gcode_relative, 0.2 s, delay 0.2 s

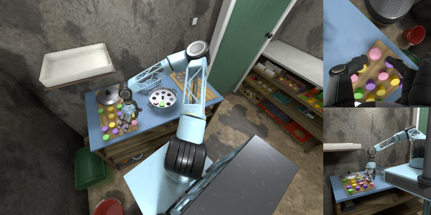R 545 15 93, -12 8 -99, -40 91 12, 52, tips 0 -39 176, 30 125 157, 0 36 178, -30 122 159. Camera -1 157 924, 48 -37 -80, -61 -79 0

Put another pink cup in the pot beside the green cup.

G91 G1 X-0.2 Y0.4 Z-2.1 A0.0 B0.0 C0.0 S52.2
